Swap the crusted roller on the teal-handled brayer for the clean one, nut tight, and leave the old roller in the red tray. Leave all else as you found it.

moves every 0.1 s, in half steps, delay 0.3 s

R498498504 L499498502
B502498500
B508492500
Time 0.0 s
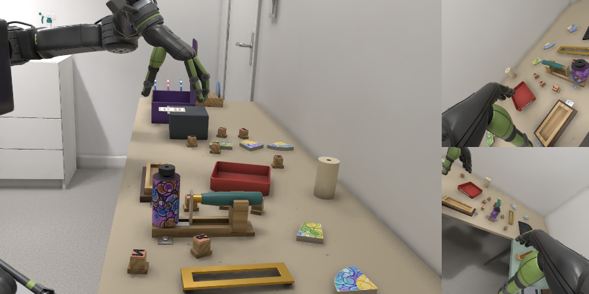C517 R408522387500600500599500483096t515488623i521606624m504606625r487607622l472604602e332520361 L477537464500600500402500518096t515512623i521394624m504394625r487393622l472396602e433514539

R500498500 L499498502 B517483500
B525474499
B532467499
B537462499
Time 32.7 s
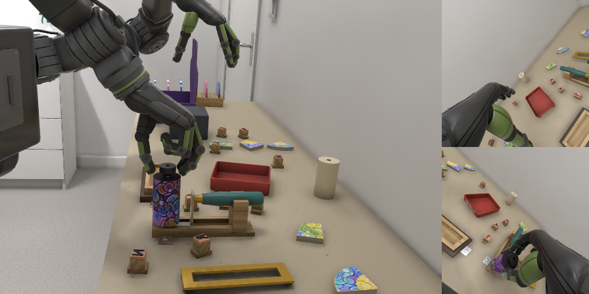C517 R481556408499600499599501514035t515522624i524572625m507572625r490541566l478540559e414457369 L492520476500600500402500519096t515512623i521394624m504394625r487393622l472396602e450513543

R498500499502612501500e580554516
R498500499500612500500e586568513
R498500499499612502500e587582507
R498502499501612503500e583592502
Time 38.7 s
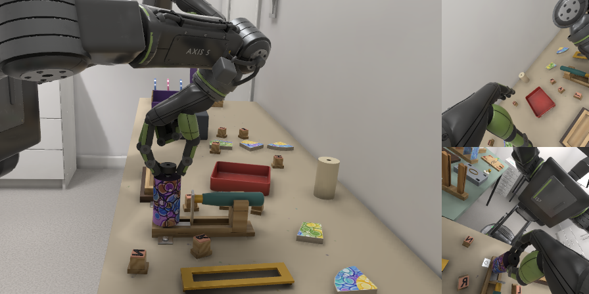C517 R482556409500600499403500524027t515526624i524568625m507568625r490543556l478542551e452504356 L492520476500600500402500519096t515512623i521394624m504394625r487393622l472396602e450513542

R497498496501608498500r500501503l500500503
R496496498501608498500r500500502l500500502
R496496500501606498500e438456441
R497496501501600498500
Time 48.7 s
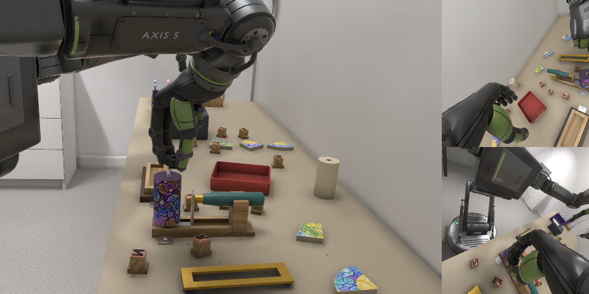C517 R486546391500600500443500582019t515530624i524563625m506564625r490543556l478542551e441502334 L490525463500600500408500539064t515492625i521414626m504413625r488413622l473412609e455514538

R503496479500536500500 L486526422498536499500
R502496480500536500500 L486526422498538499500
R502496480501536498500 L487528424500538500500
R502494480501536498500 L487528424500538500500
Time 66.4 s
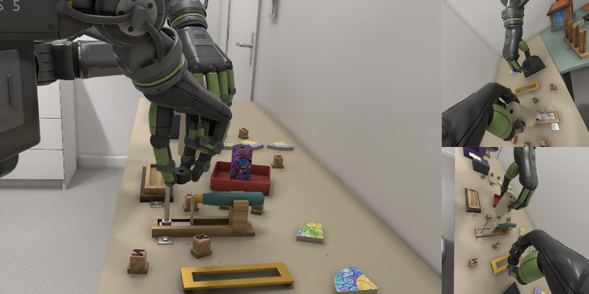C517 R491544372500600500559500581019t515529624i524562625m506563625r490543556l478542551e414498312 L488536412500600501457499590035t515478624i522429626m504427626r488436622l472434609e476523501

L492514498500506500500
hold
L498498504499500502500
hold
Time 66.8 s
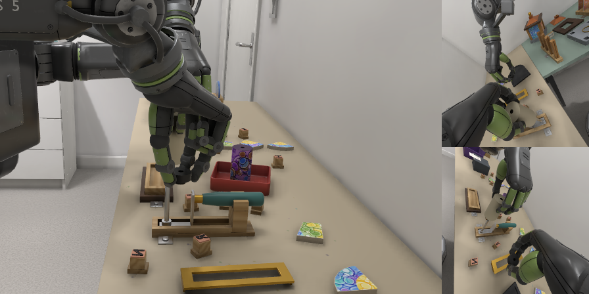C517 R491544372500600500559500581019t515529624i524562625m506563625r490543556l478542551e414498312 L482539408500600500473500596035t515478624i522429626m504427626r488436622l472434609e476525499

Rt500514496i499495499
L499502502499500497500
L497506501498500495500
L497510501
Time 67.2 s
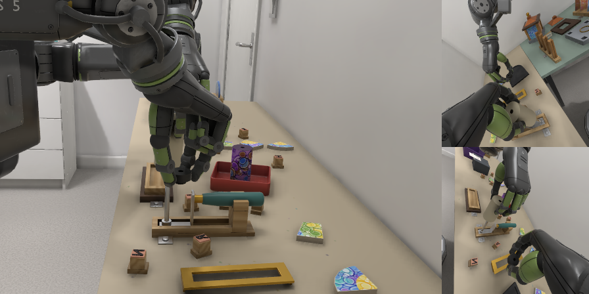C517 R491544372500600500559500581019t515529624i524562625m506563625r490543556l478542551e414498312 L482539408500600500474500597035t515478624i522429626m504427626r488436622l472434609e476525499

L496512503499500497500
L499512502
Rt500513497m500492497 L499510502
L497506501
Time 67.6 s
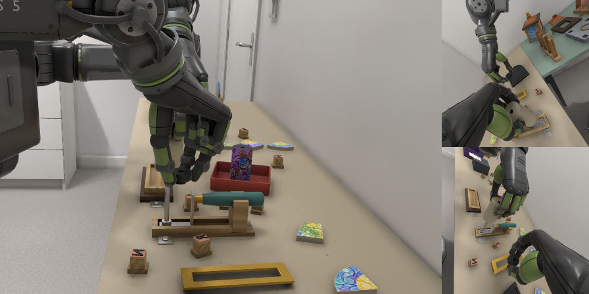C517 R491544372500600500559500581019t515529624i524562625m506563625r490543556l478542551e414498312 L482541408502600499474501597035t515478624i522429626m504427626r488436622l472434609e476527500

hold
Rt500512497i499496499
Rt500511497i499497499m500493497
Rt499510497
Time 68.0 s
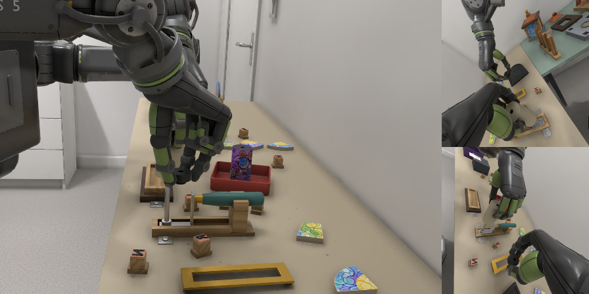C517 R491544372500600500559500581019t515529624i524562625m506563625r490543556l478542551e414498312 L482543408503600499474501597035t515478624i522429626m504427626r488436622l472434609e476528500

L498500504
L499504502
Rt500511497 L501508503
Rt501512497 L499508502
Ri499496499
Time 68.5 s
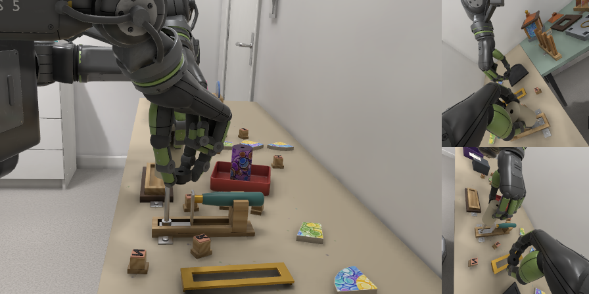C517 R491544372500600500559500581019t515529624i524562625m506563625r490543556l478542551e414498312 L482544408503600499474501597035t515478624i522429626m504427626r488436622l472434609e476529501

hold
hold
L498512504
L498526504e498512508
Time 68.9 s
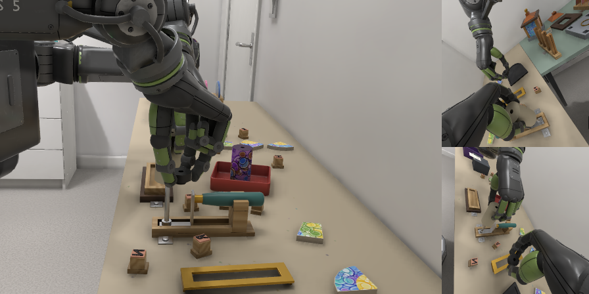C517 R491544372500600500559500581019t515529624i524562625m506563625r490543556l478542551e414498312 L482545408503600499474501597035t515478624i522429626m504427626r488436622l472434609e476529501

L498540504e497520510
L499546502e496524511
L499550502
L499548502
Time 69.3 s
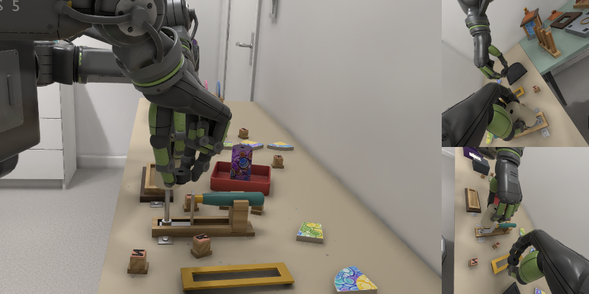C517 R491544372500600501559500581019t515529624i523562625m506563625r490543556l478542551e414498312 L482549408503600499474501597035t515478624i522429626m504427626r488436622l472434609e476532502

L496540503
L496526503
L499516502
L499512502
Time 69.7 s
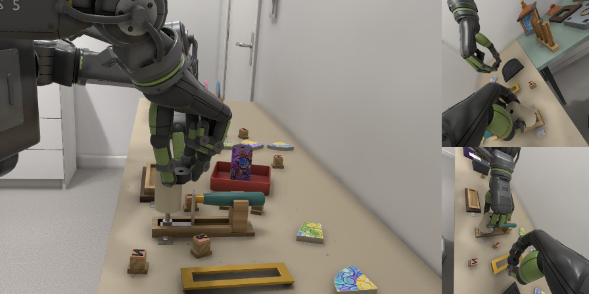C517 R491544372500600500559500581019t515529624i523562625m506563625r490543556l478542551e414498312 L482560408503600499474501597035t515478624i522429626m504427626r488436622l472434609e475538504

hold
Lt503475493i498517495m501512496
hold
L499502502
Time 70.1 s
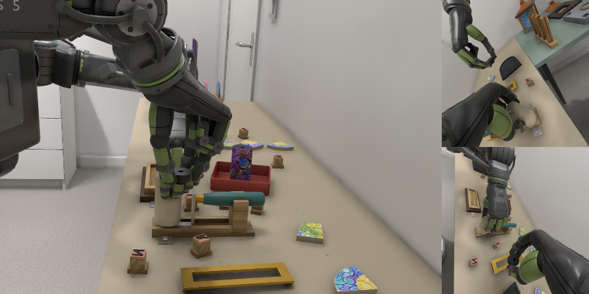C517 R490544372500600500559500581019t515529624i523562625m506563625r490543556l478542551e414498312 L482564408503600499474502597035t515478624i522429626m504427626r488436622l472434609e474539505

Lt501480495i499513497m501509498
Lt500493499i500504500m500503500
L498502504500498500500t500501500i500499500m500499500r500499500l500499500
Lt500503500i500497500m500497500r500496500l500496500
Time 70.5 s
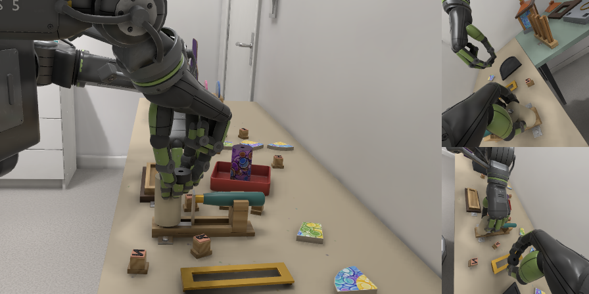C517 R491544372500600500559500581019t515529624i523562625m506563625r490543556l478542551e414498312 L482564408503600499474502597036t516479624i520429626m504428626r488436622l472434609e474540504

R498498504498498499500 Lt500504500i500495500m500495500r500494500l500494500
R497498510500486500500 L499488502t499515499i500484499m500485499r500478500l499479500
R496498516500472500500 L499470502t499513500i500487500m500488500l500481500
R494500519500466500500 L499448502t499508500i500492500r500487499
R493502521500464500500 L500434504m500499500r500496499l501496499
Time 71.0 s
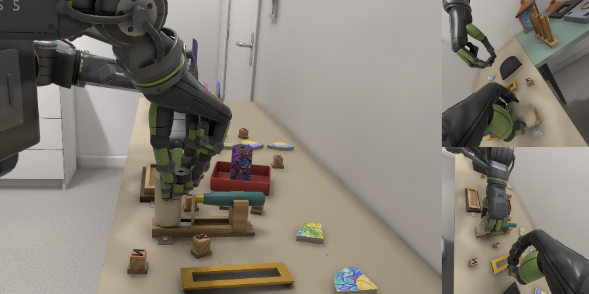C517 R491544372500600500558500582019t515529624i523562625m506563625r490543556l478542551e415498312 L482564408503600499473502596044t516483624i521424626m504424626r488431622l472429609e474539505

R495500522500464500500e528506515 L511426517
R495500522500464500500e531504519 L525432534t500499500i500501500
R495500522500462500500e531506519 L544456558
R495500522500462500500 L558480577501500503500
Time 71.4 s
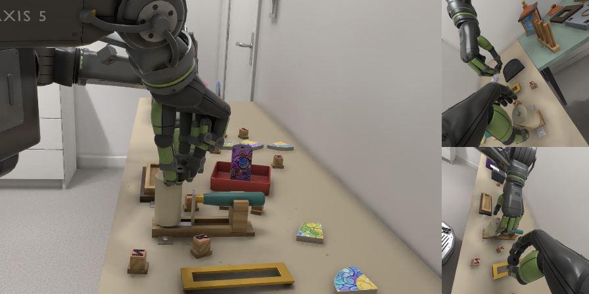C517 R490544376500600500535500594019t515529624i523562625m506563625r490543556l478542551e420501314 L482553409503600499473502596066t515493624i521413626m504413626r487414621l472411609e475532504

R495500522500464500500 L563492585
R495500522500464500500 L563496585
R493500521500464500500 L563496585502500501500
R493502521498464499500 L562494584
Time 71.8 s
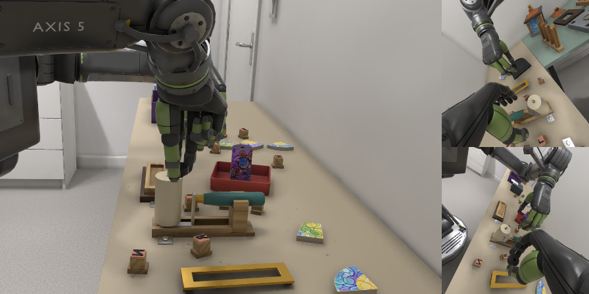C517 R489545380500600500508500600019t515529624i523562625m506563625r490543556l478542551e427503319 L493545422502600499473501596064t515493624i521414626m504414625r487413621l472411609e472531513

R494502519500464500500 L562494582
R494500519499464502500e530500532 L562494582502500501500
R494500519500464500500e530500532 L558496577
R494500519500464500500e531500535 L551494569
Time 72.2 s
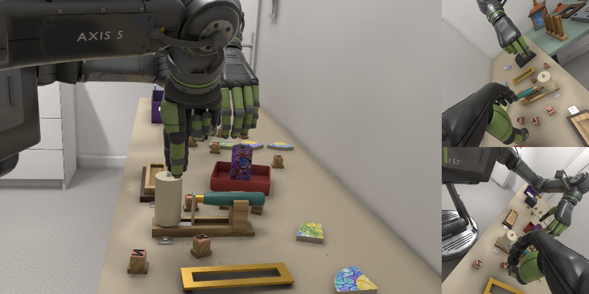C517 R488546385500600500480500598019t515529624i523562625m506563625r490543556l478542551e434505324 L507544440501600500473501596064t515493624i521414626m504414625r487413621l472411609e468532522

R494500519500464500500 L537494550500500500500
R494500519500462500500 L522496530
R492500519500462500500 L508496514
R492502519498464499500
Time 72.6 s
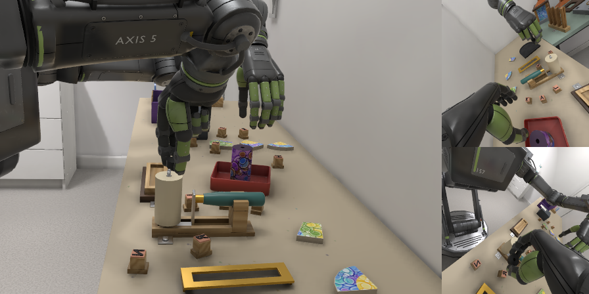C517 R487546389500600500454500589019t515529624i523562625m506563625r490543556l478542551e439505331 L519544456500600500473500596064t515493624i521414626m504414625r487413621l472411609e467531525

R494502519498464499500 L498498499
R494500519500464500500e524500540
R494500519500464500500e521496541
R492500519500464500500
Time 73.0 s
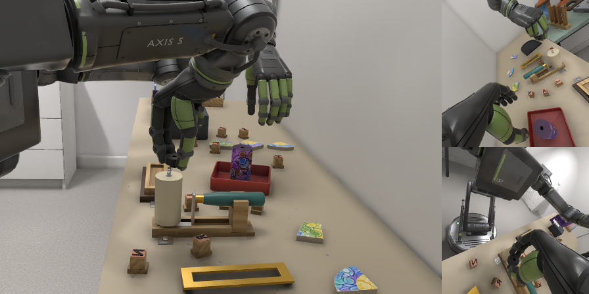C517 R486547393500600500432500573019t515529624i523562625m506563625r490543556l478542551e445506338 L521543459500600500474500596064t515493624i521414626m504414625r487413621l472411609e467531525

R493500517500464500500
R495500518500464500500
R494502519500464500500
R494502519500464500500
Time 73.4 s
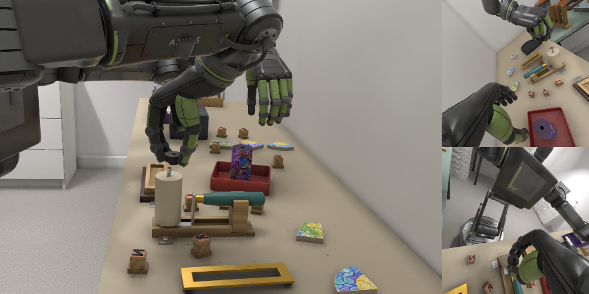C517 R485547398500600500414500551019t515529624i523562625m506563625r490543556l478542551e449506347 L521544459500600500474500596064t515493624i521414626m504414625r487413621l472411609e467531525

R493500517500462500500e512494541
R493500517500464500500e507478542
R492500519498464499500e500466546
R492500519500464500500e498462549
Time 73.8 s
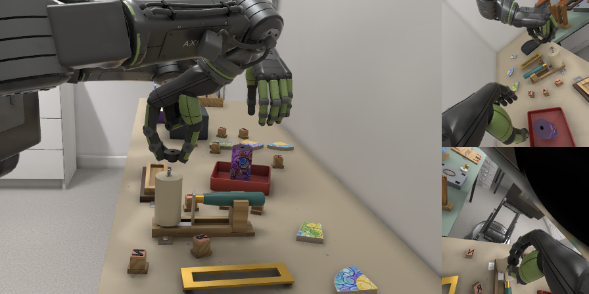C517 R484548402500600500403500526019t515529624i523562625m506563625r490543556l478542551e452506355 L521544459500600500474500596064t515493624i521414626m504414625r487413621l472411609e467531525

R495500518500464500500e496464550
R496504516501464498500e496472545
R493510512501472498500t500512497m500494498e499488531
R493514508500482500500e502502517
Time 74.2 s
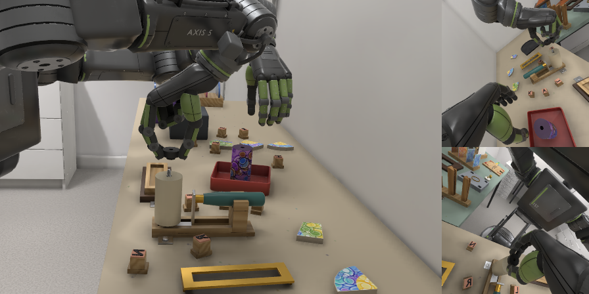C517 R483548406500600500400500499019t515529624i523562625m506563625r490543556l478542551e452498365 L521544459500600500474500596064t515493624i521414626m504414625r487413621l472411609e467531525

R496510503e504506509 L497496496
R498502499500498500500e502502505
hold
hold
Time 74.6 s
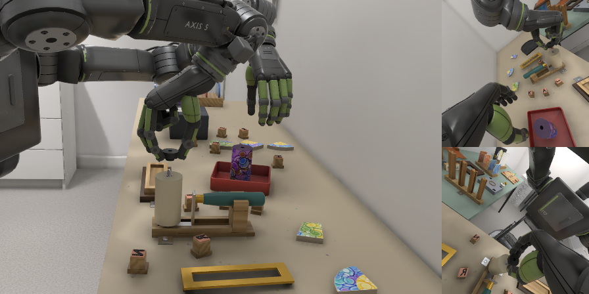C517 R482551409500600500402500481019t515529624i524562625m506563625r490543556l478542551e452497369 L521543459500600500474500596064t515493624i521414626m504414625r487413621l472411609e467531525

Rt500510497
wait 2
R497500496 L497498496
Rt500512497
hold
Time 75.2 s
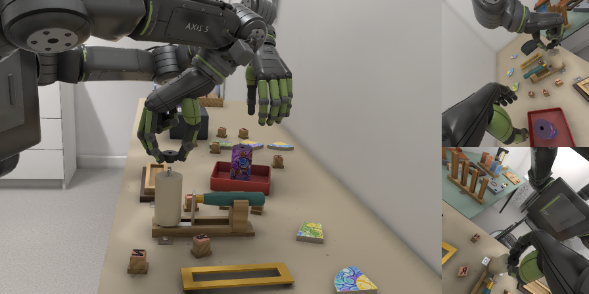C517 R483551409500600500402500481019t515529624i524562625m506563625r490543556l478542551e452497369 L521544459500600500474500596064t515493624i521414626m504414625r487413621l472411609e467531525

hold
R496506498
R496514498
R496516498
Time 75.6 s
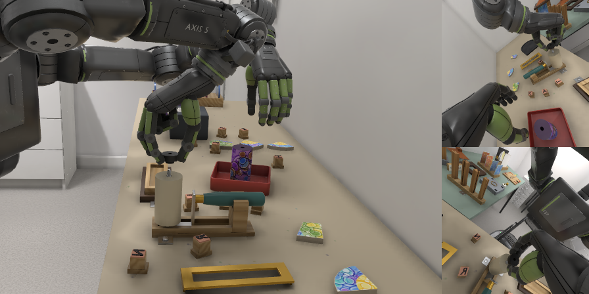C517 R483551409500600500402500481019t515529624i524562625m506564625r490543556l478542551e452497369 L521544458500600500474500596064t515493624i521414626m504414625r487413621l472411609e467531524

R498514499
R498512499
R496508498
R496504498
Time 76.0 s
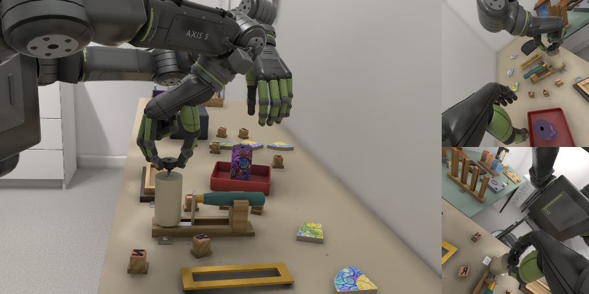C517 R483555409500600500402500481019t515529624i524562625m506564625r490543556l478542551e452499368 L521544458500600500474500596064t515493624i521414626m504414625r487413621l472411609e467531524

hold
hold
R498500499500528500500t501514496i499494498m500491497
R498500499500558500500t502516495i499493497m500490496
R497502496501584498500e495520434
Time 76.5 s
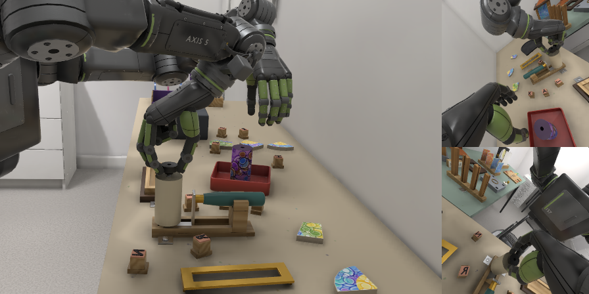C517 R482556409500600500402500481019t514529624i524562625m506564625r490543556l478542551e453499368 L521544458500600500474500596064t515493624i521414626m504414625r487413621l472411609e467531524

R497502496501602498500e489534407
R497500496502610501500t502518495i498492498m500489496e479534397
R497502496502612501500t503520493i498491497e471538395
R497502496500612500500t503521493m499488495
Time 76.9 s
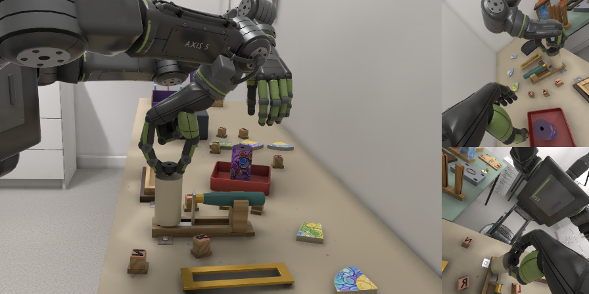C517 R482556409501600499404501528018t514530624i524562624m506563625r490543556l478542551e451503355 L521544458500600500474500596064t515493624i521414626m504414625r487413621l472411609e467531524

R497500496501612498500t503520493
R496500498501610498500t503519494e439468428
R496500498501610498500
R496500498501602498500e440430472
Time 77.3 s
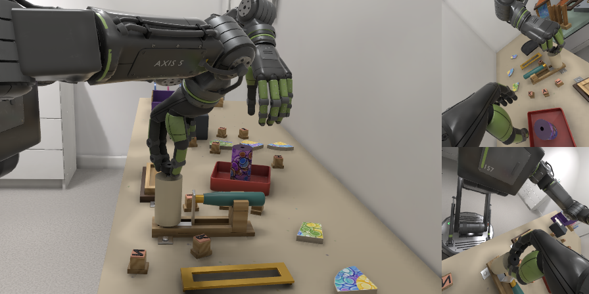C517 R482556409500600499455500590018t514530624i524562625m506563625r490543556l478542551e442506334 L521544458500600500474500596064t515493624i521414626m504414625r487413621l472411609e467531524

R496500498501594498500
R498498499500586500500e452392533
R497498501500580500500
R496498503500578500500
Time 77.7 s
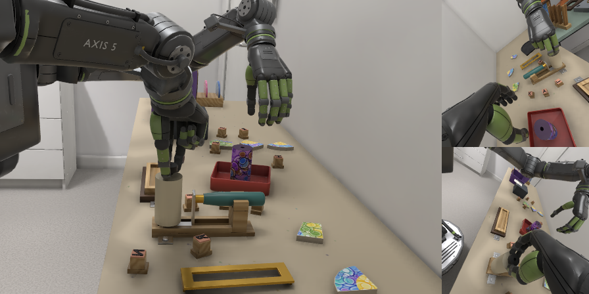C517 R482556409500600500531500595018t515530624i524562625m505563625r490543556l478542551e430492327 L521544458500600500474500596064t515493624i521414626m504414625r487413621l472411609e467531524

R496496500500570500500i498492498m500489496e448376645
R496496498498558499500e452404647
R497496496498552499500e467444612
R498496499500550500500t502518494e479472577
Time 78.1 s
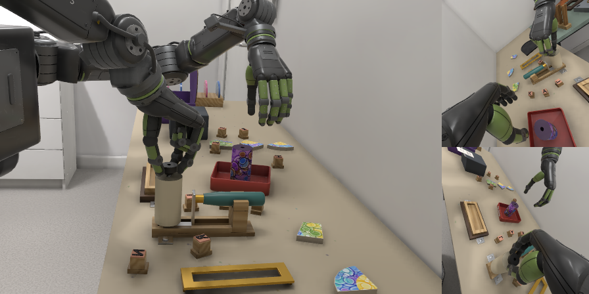C517 R482556409499600500579501561018t515530624i524562625m505563625r490543556l478542551e419465349 L521544458500600500474500596064t515493624i521414626m504414625r487413621l472411609e467531524

R499498497501556498500t502517495m501490496e488484560
R498498499501578498500t501513497i499494498m501492497e505496546
R499498502500600500500t501510497i499495498m500493497e528512531
R499498502500610500500t501511497e552528522
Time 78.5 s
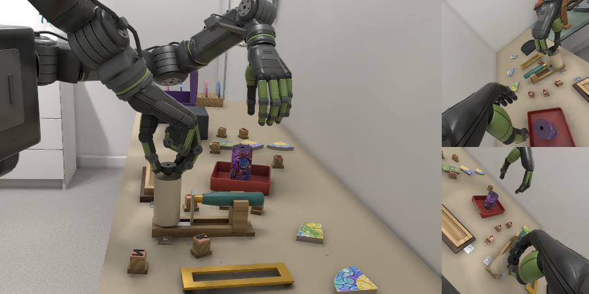C517 R482556409499600500596501526018t515530624i523562625m505563625r490543556l478542551e414457368 L521544458500600500474500596064t515493624i521414626m504414625r487413621l472411609e467531524

R500498500502612501500t501513497e568542517
R500498500502614501500t502516495i499494498m500491496e581556514
R498498499500612500500t502519494i499493498m500490496e588570509
R496498500500612500500e588582505
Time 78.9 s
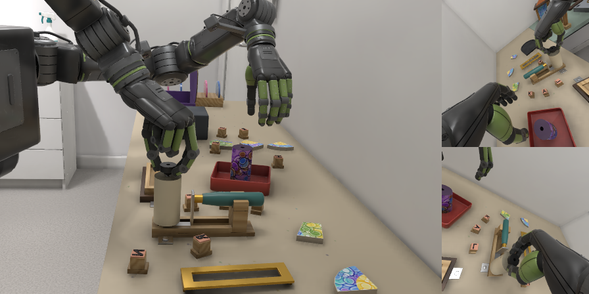C517 R482556409500600500590500456019t515529624i523562625m506563625r490543556l478542551e423462373 L521544459500600500474500596064t515493624i521414626m504414625r487413621l472411609e467531524

R496500500502612501500e584592500
R496500498502612501500t502517495e577600496
R497500496500600500500e563596493
R497500496499560502500
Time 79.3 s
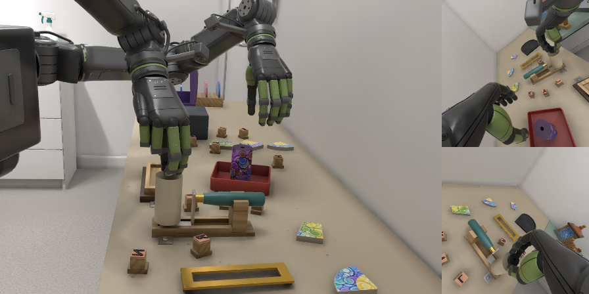C517 R482556410501600500527500404018t515530624i523562625m506563625r490543556l478542551e441478375 L521544458500600500474500596064t515493624i521414626m504414625r487413621l472411609e467531524

hold
hold
R496498498501500498500t501511497i499496499m500493497
hold
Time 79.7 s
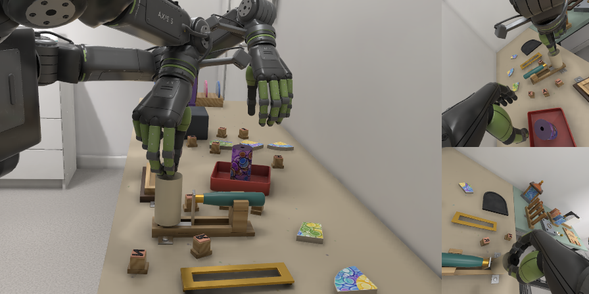C517 R483556409500600500470500405018t515530624i523562625m506563625r490543556l478542551e449491374 L521544458500600500474500596064t515493624i521414626m504414625r487413621l472411609e467531524

R498498499500500500500
R498498499t501511497
hold
Rt501508498i499497499m500495498
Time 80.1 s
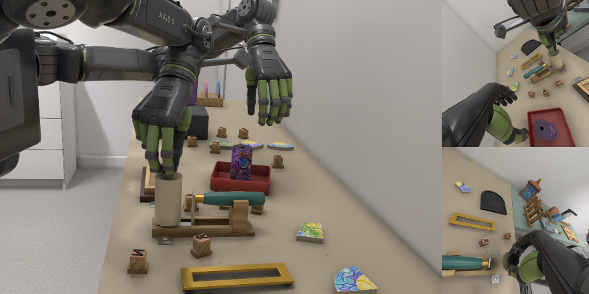C517 R482556409500600500470500405019t515529624i523563625m506563625r490543556l478542551e449491374 L521544458500600500474500596064t515493624i521414626m504414625r487413621l472411609e467531524

R496498498500498500500t500502500i500499500m500498500e506512494
R496498498500492500500t500499500i500501500m500501500e508518489
R496500498500472500500t500497500i500504500m500503500e504512484
R498498499500450500500t500495500i500506500m500506500e490482490
